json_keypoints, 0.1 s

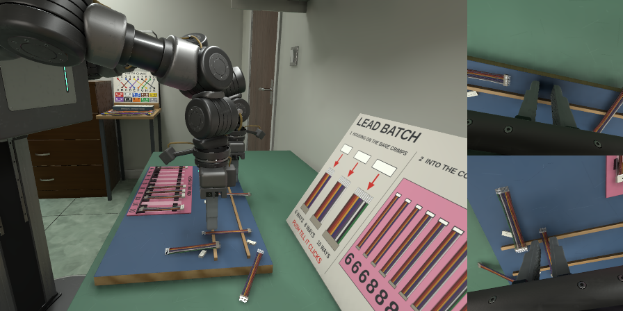R 625 -157 58, 0 0 -100, -32 95 0, 15. L 614 154 36, 0 0 -100, 30 -95 0, 20. Camera 750 -638 339, -16 95 -28, 98 18 2
{"right": {"points": [624.6, -157.4, 178.0, 630.2, -173.7, 57.9, 618.9, -140.1, 58.1]}, "left": {"points": [613.7, 154.2, 155.7, 619.9, 135.1, 35.7, 607.9, 172.9, 35.7]}}

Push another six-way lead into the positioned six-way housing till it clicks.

{"right": {"points": [624.6, -157.5, 178.0, 630.2, -173.8, 57.9, 618.9, -140.3, 58.1]}, "left": {"points": [613.5, 154.0, 153.5, 620.1, 135.1, 33.5, 608.1, 172.9, 33.4]}}
